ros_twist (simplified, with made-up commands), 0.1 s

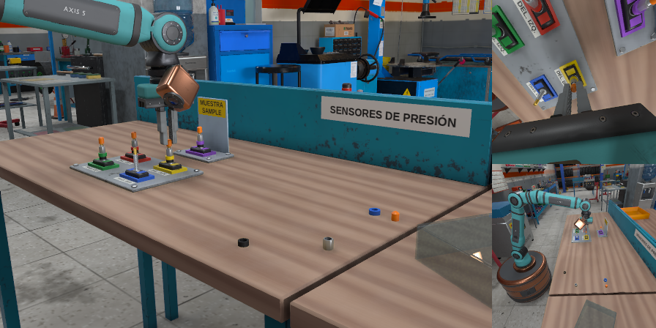R 796 199 78, 0 0 -100, 98 17 0, 11. Camera 543 -873 296, 36 90 -25, 92 -38 -2

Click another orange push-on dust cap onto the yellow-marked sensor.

twist: {linear: {x: -0.003, y: -0.004, z: 0.010}, angular: {x: 0.00, y: 0.00, z: 0.00}}
gripper: {position: 0.000}
